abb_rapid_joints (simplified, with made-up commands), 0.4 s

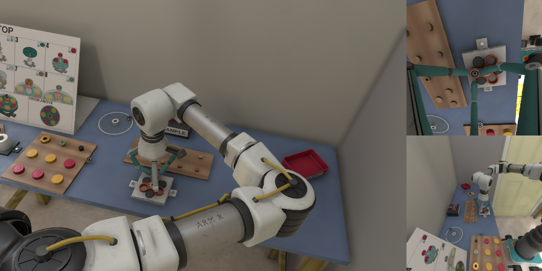R joints 85 51 -83 111 -100 89 95, 486 -162 806, 5 1 -100, -81 59 -3, 27, tips 0 -20 167, 17 10 167, -18 10 167. Torso joints 261. Base. Camera -39 -403 1573, 70 15 -70, 28 -96 8
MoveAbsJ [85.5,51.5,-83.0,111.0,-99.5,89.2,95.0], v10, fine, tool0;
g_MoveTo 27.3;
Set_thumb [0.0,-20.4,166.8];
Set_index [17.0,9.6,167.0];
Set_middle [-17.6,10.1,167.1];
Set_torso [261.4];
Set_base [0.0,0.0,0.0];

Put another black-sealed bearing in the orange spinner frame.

MoveAbsJ [87.7,49.6,-81.9,115.7,-109.4,82.8,102.0], v150, fine, tool0;
g_MoveTo 21.1;
Set_thumb [0.0,-17.2,166.7];
Set_index [15.9,9.0,166.8];
Set_middle [-15.4,9.2,166.9];
Set_base [0.0,0.1,0.0];
